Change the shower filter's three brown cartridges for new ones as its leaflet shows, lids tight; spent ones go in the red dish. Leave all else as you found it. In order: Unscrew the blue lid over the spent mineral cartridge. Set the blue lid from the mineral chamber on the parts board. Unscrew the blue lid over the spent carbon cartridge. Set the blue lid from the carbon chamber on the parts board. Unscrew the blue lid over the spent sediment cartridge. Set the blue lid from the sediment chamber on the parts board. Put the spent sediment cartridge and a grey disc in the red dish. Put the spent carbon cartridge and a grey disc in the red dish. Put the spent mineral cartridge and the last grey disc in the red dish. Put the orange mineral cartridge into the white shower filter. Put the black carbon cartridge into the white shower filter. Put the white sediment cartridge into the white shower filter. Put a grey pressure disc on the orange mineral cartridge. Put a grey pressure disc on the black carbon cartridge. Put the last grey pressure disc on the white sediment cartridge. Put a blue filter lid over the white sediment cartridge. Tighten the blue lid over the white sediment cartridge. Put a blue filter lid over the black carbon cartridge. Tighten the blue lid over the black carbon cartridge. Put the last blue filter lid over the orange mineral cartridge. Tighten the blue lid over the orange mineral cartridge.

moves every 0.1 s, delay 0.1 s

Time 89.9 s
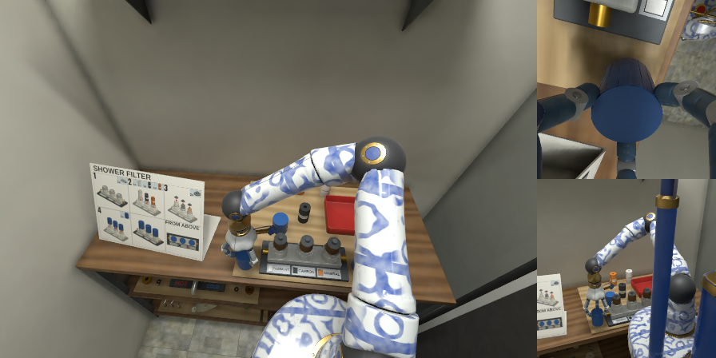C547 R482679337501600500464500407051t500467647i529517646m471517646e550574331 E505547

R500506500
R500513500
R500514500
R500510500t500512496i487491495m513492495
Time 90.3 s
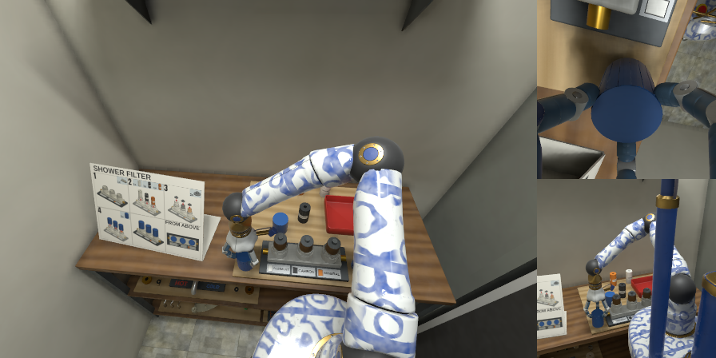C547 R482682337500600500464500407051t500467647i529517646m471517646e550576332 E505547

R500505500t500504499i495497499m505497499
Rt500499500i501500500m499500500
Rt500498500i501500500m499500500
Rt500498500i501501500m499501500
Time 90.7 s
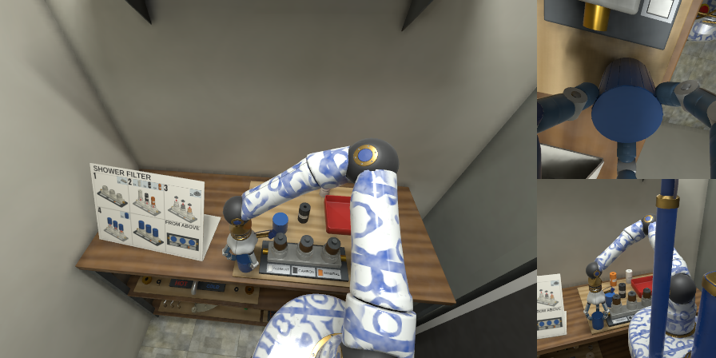C547 R481684337500600500464500407055t500465647i531518647m469518646e549577333 E505547

Rt500498500i502501500m498501500
Rt500494500i505503500m495503500
Rt500493500i506504500m494503500
Ri504502500
Ri502501500
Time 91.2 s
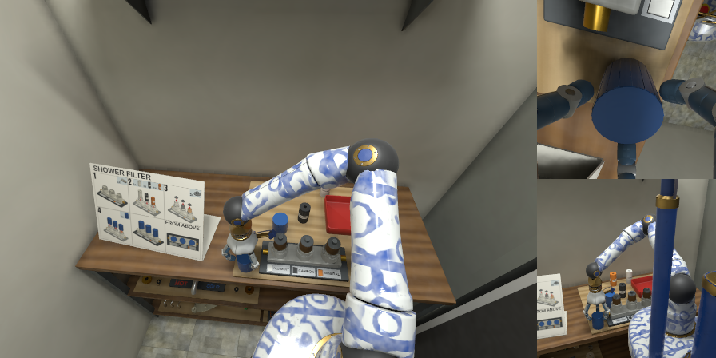C547 R482684337500600500464500407064t500460647i535520647m465520647e549577333 E505547

hold
hold
R500494500
R500486500
R502474500
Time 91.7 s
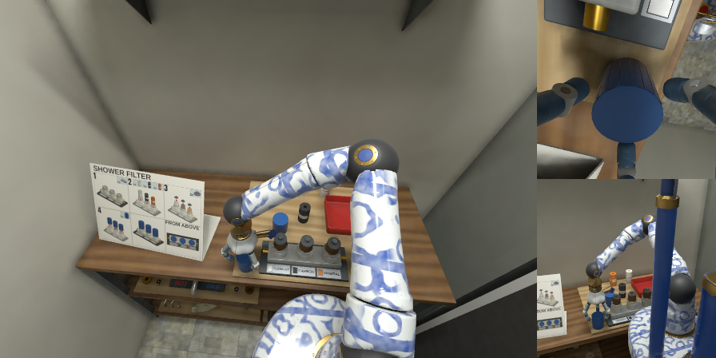C547 R482683337500600500464500407069t500457647i537521647m463521646e549576333 E505547

R505464501e515483487
R513459504e523482484
R521459506500500500500t500503500i498499500m502499500
R530464508t500505500i496497500m504498500
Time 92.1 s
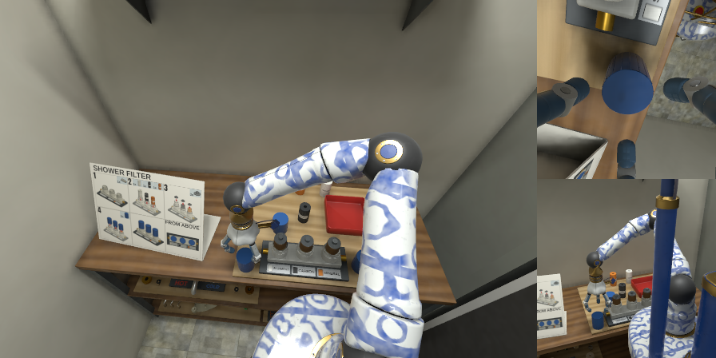C547 R484669338500600500464500407069t500457647i537521647m463521646e555569327 E505547

R536469509t500505500
R539473510t500505500i496497500m504498500
R538477510t500501500i499499500m501499500e533495478
R533491509t500505499i493497499m506496499
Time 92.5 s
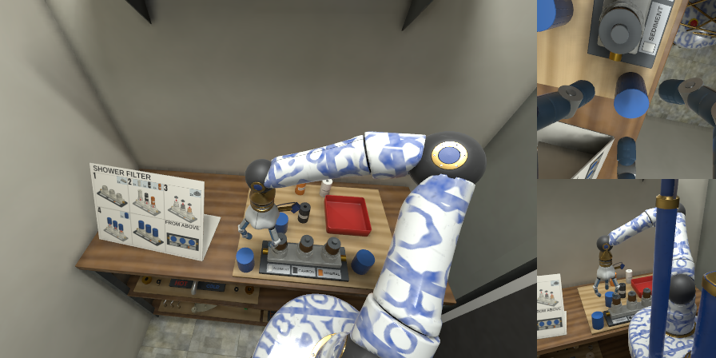C547 R499655341500600501464500407060t500463647i533519647m467519647e570561316 E505547

R527507507t500502500i498499500m502499500
R515514504t500504499i495498499m504498499
R506513501t500499500i501501500m500500501
R501507500
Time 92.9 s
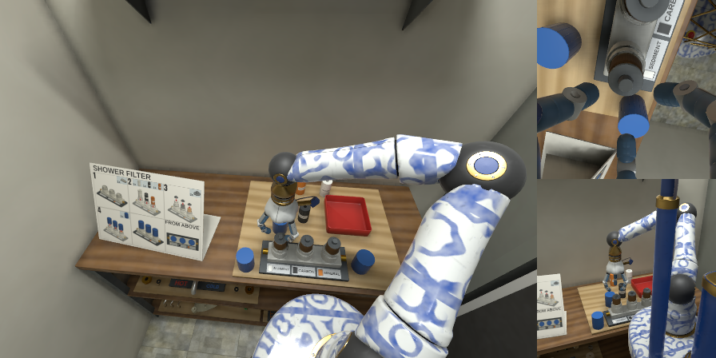C547 R510655344500600500464500407052t500466646i529517646m470517646e578563312 E505547

R500502500
hold
hold
hold
R500505500
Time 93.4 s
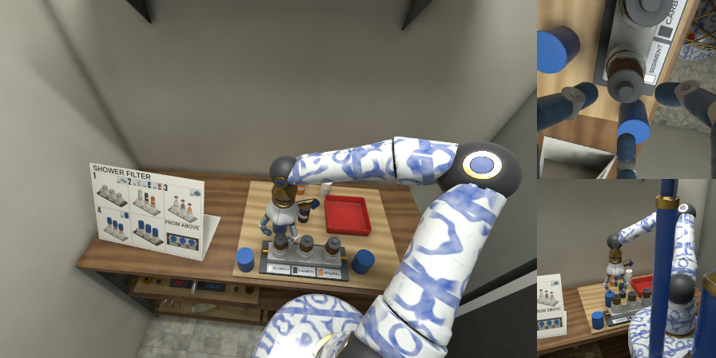C547 R510657344500600500464500407054t500465646i530518646m470517647e578563313 E505547

R501511501
R501517501
R501523500
R500526500
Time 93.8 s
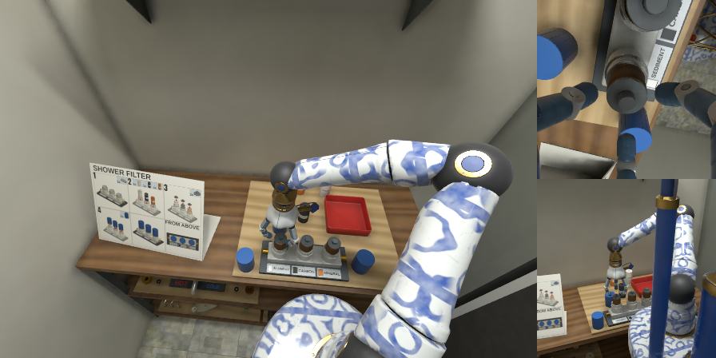C547 R511663345500600500464500407054t500465646i530518646m470517647e578565315 E505547

R500525499t500502500i499499500m503498499e498513512
R500519499t500504500i497498500m505497499
R500512500m505497500
R500506500t500504500i497498500m504498500
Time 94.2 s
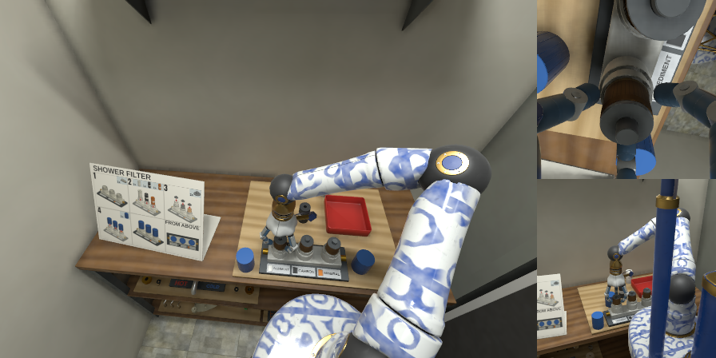C547 R511673345500600500464500407048t500468646i529517646m473515646e576570320 E505547

Rt500504500i497498500m504498500
Rt500504501i497498501m504498500
Rt500504500i497498500m504498500
Rt500504500i496498500m504498500
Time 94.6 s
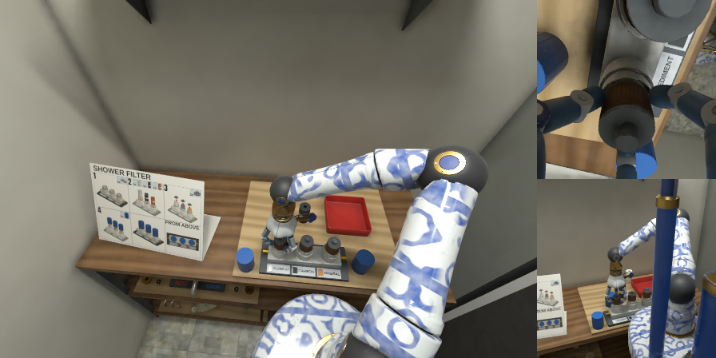C547 R511674345500600500464500407040t500472647i525515647m477513647e576571320 E505547

Rt500505500i496497500m500500499
R500499500t500507497i490494496m510494495
R500492500t500515493i481489490m520488489
R500482500t500515493i480488490m521488490
R500467500i482490491m519489491
